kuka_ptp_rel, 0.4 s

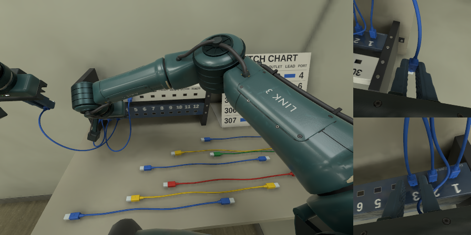R joints 104 -5 -113 73 -110 72 -83, 587 61 103, 63 -12 -77, 20 98 0, 23. L joints 118 51 -111 98 -91 62 -145, 578 240 198, 52 -12 -85, 23 97 0, 13. Torso joints 441. Base. Head -17 39. Camera 111 -25 445, 74 -23 -63, -30 -95 0

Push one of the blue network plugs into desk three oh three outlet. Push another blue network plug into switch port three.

R: PTP_REL {A1 7.07, A2 0.97, A3 5.51, A4 6.37, A5 6.40, A6 8.68, A7 3.29}
L: PTP_REL {A1 -0.06, A2 -0.45, A3 0.03, A4 0.23, A5 -0.24, A6 -0.01, A7 0.75}
L: GRIP(6.9)
